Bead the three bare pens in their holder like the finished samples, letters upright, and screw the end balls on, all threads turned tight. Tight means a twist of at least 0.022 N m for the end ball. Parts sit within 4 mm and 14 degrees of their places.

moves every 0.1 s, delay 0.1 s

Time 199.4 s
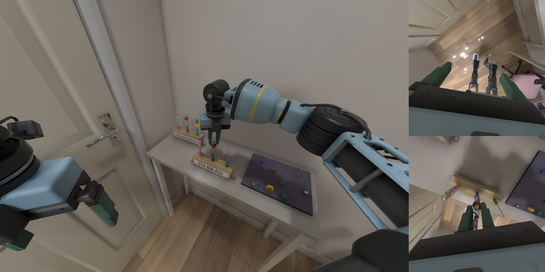C537 R510592363500600501596499528018e571545316 L446563273500600500597500525110e377508239

R500500500500448500500
R500500500500467500500
R500500500500488500500
R500500500500498500500
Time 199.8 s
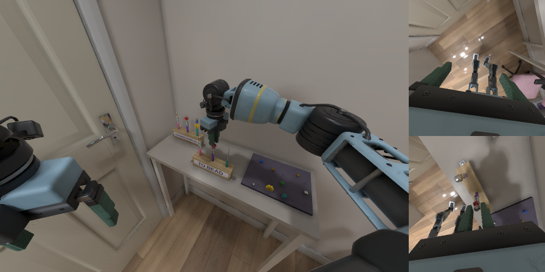C537 R510592363501600501570499571018e571545316 L446563273500600500597500525110e377508239

hold
hold
R500500500500500500496
hold
R500500500500500500496
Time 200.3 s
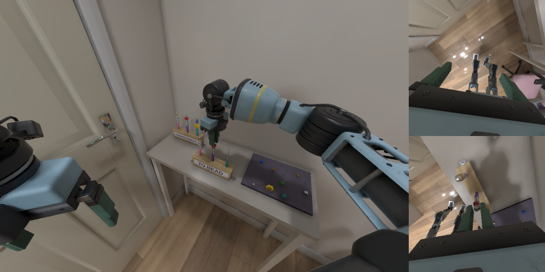C537 R510592363500600501570499571014e571545316 L446563273500600500597500525110e377508239

hold
R500500500500500500497
hold
R500500500500504500500
R500500500500524500500e500496500
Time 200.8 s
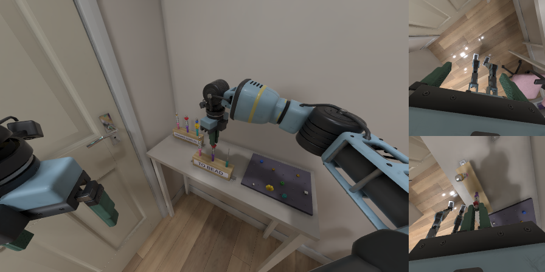C537 R510592363500600501571499571011e571545316 L446563273500600500597500525110e377508239

R500500500500544500500
R500500500500554500500
R500500500500556500500
R500500500500556500500
